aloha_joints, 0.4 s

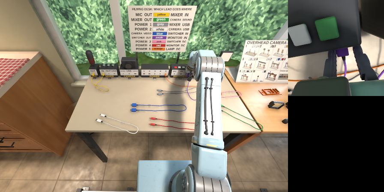R joints 10 61 -5 60 0 48 -31, 780 -145 850, 34 -1 -94, -2 -100 0, 29. Torso joints 484. Base. Head 0 49. Camera 18 185 1468, 66 0 -75, 0 -100 0
[0.175, 1.058, -0.092, 1.045, 0.003, 0.831, -0.548, 0.40, 0.484, 0.000, 0.000, 0.000, 0.001, 0.852]

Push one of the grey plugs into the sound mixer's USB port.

[0.193, 0.929, -0.068, 1.215, 0.005, 0.794, -0.590, 0.40, 0.484, 0.000, 0.000, 0.000, -0.001, 0.851]
